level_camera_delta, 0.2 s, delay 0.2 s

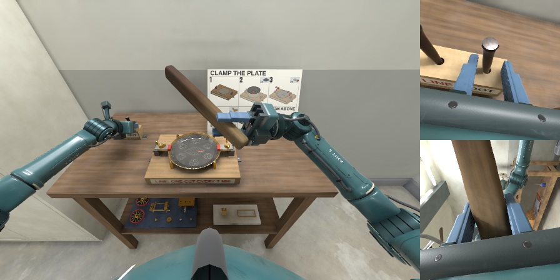R 23 216 301, -98 -14 -17, -17 97 19, 41. L -355 411 573, 0 52 85, 100 1 -1, 34. Base. Head 0 41. Camera 482, 0 66 75, 100 0 0

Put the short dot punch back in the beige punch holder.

R500499500501500501491 L508485420500510499500 B500500500
